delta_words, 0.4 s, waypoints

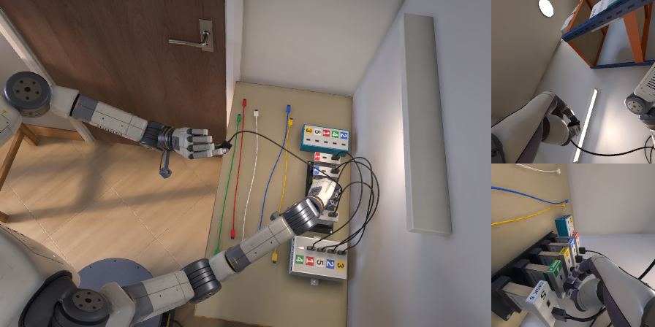R 309 1071 357, 70 72 -3, 6 -2 100, 2, tips 15 40 123, 24 57 125, 6 57 125, -10 43 56, -22 42 51. L -22 852 414, 100 -4 1, 3 79 62, 0, tips 15 -40 124, 16 -59 125, 7 -45 63, -10 -43 56, -22 -42 51. Base. Camera 2000, 4 91 40, 100 -4 0

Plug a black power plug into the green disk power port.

R right 1 down 2 near 1 tipnear 1 close 2t505533483i496483493m499482491r500500500l501499501 L right 1 down 1 tipaway 0t501489496i501509497m500500500r500501500l501501501 B500500500
